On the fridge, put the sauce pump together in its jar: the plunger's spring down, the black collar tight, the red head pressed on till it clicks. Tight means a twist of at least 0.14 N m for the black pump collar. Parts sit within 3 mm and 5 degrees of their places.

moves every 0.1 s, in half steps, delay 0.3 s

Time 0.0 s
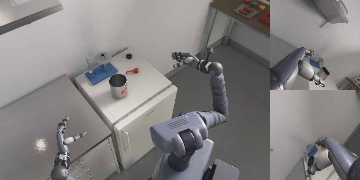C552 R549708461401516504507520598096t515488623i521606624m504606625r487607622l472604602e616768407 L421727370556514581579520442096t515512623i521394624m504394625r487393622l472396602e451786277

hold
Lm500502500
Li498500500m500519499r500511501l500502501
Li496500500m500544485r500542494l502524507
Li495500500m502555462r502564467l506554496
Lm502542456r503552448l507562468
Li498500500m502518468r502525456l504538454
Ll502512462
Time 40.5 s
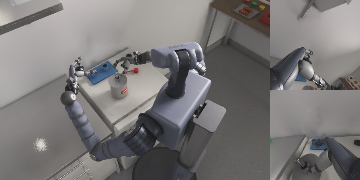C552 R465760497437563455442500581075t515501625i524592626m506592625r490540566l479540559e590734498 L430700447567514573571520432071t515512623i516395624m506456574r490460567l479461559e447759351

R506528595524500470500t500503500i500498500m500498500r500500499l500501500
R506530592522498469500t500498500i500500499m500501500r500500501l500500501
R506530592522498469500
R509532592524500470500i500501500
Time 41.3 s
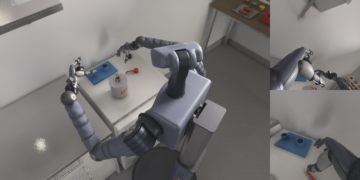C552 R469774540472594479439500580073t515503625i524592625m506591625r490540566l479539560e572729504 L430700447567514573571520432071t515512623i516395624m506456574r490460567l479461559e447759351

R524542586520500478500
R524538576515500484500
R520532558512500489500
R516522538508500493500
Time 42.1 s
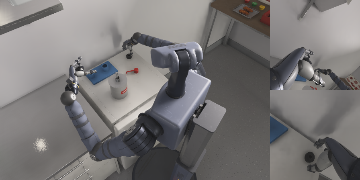C552 R478790571500600499438500579073t515503625i524592626m506591625r490540566l479539560e556729504 L430700447567514573571520432071t515512623i516395624m506456574r490460567l479461559e447758351

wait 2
R500508500i500498500m500498500
R501520498t500508500i500496500m500495500
R501532498i500496500
R500538500i500496500m500495500
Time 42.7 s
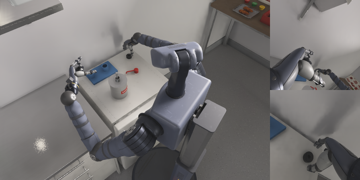C552 R478790572500600500438500579073t515503625i524592626m506591625r490540566l479539560e555729504 L430700447567514573570520432071t515512623i516395624m506456574r490460567l479461559e447758351

R500536500t500502500i500495500m500495500
R501530498t500502500
R501522498t500499500i500499500m500499500
R500516500t501507499i500497500m500497499r500500498l500500498
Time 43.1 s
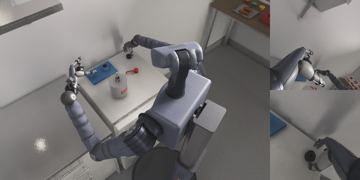C552 R478797572500600500438500579061t515510625i523587625m506585625r490540566l479539560e553731502 L430700447567514573570520432071t515512623i516395624m506456574r490460567l479461559e447758351

Rt500500499i500499500m500498500r500500499l500500499
Rt501508499i500494500m500495499r500500498l500501498
Rt500497500i500499500m500502500r500500501l501500501
Rt500504500i500493500m500495500
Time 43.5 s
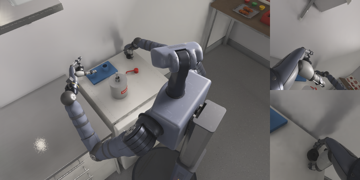C552 R478801572500600500438500579054t515513625i523583625m506581625r490540565l478539559e551733501 L430700447567514573570520432071t515512623i516395624m506456574r490460567l479461559e447758351

Rt499504501
Rt500504500
Rt500504500i500495500m500495500
Rt500501500
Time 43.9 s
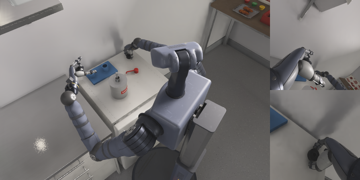C552 R478801572500600500438500579048t515515624i523578626m506578625r490540566l479539560e551733501 L430700447567514573570520432071t515512623i516395624m506456574r490460567l479461559e447758351

Rt500507499i500497499m500498499r500500499l500500499
Rt501515498i500495499m500496499r500500497l500500498
Rt502521496i499493499m500494498l501500497
Rt502518496i499492499m500492498r500500497
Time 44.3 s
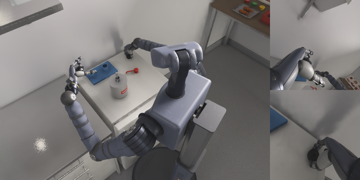C552 R478801572500600500438500579041t515517625i524573626m506574625r490540566l479539560e551733501 L430700447567514573570520432071t515512623i516395624m506456574r490460567l479461559e447758351

Rt501519496i499489498m500489498r500500497l501501497
Rr500500497
Rm500489497r500500497l500500498
Rr500500497l500500498
